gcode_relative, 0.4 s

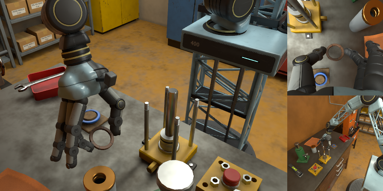R 715 -7 965, 11 37 -92, 99 -11 7, 54, tips 0 -39 176, 30 100 174, 0 38 178, -30 104 173. Base. Camera 1010 342 1398, -65 -49 -58, -61 79 0

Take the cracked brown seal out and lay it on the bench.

G91 G1 X2.6 Y-3.0 Z-27.6 A-1.2 B-0.2 C0.1 S38.3
